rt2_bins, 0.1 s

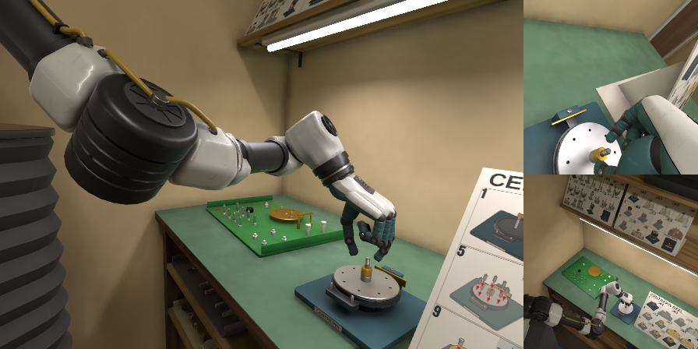R 354 -632 101, 0 -1 -100, 1 -100 1, 14, tips 15 26 124, 15 67 125, 6 43 72, -10 40 66, -21 39 60. Base. Camera -162 -671 323, 88 43 -19, 44 -90 4

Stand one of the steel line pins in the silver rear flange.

0 138 142 131 127 129 137 234 128 128 128 128 128 128 128 128 128 128 128 128 128 128 128 128 128 128
